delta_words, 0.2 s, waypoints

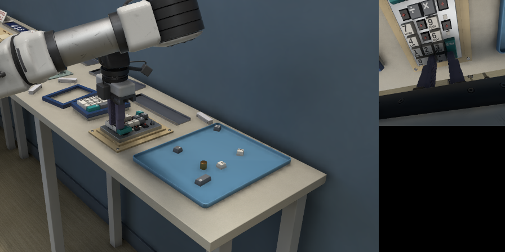R -171 541 1084, -1 100 -1, 65 0 -76, 21. Base. Camera 593, 1 45 89, 100 -3 0

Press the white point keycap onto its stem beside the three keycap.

R right 0 tipaway 0 open 11 B500500500
